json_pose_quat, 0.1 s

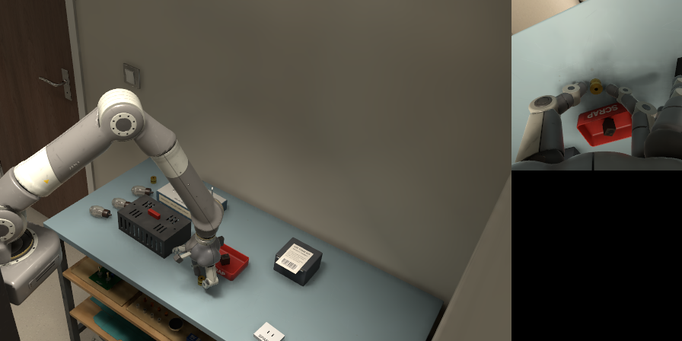R 403 -390 34, 4 5 -100, 57 82 7, 33, tips 0 -30 176, 30 124 157, 0 27 178, -30 125 157. Base. Camera -629 -861 1272, 77 25 -58, 37 -93 9
{"arm": {"position": [0.403, -0.390, 0.034], "rotation": [0.011, 0.299, 0.954, 0.032], "gripper": 0.033, "thumb": [0.000, -0.030, 0.176], "index": [0.030, 0.124, 0.157], "middle": [0.000, 0.027, 0.178], "ring": [-0.030, 0.125, 0.157]}, "base": [0.000, 0.000, 0.000]}

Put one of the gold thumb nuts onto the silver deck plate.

{"arm": {"position": [0.403, -0.390, 0.035], "gripper": 0.028, "thumb": [0.000, -0.025, 0.176], "index": [0.030, 0.124, 0.158], "middle": [0.000, 0.024, 0.179], "ring": [-0.030, 0.124, 0.157]}}
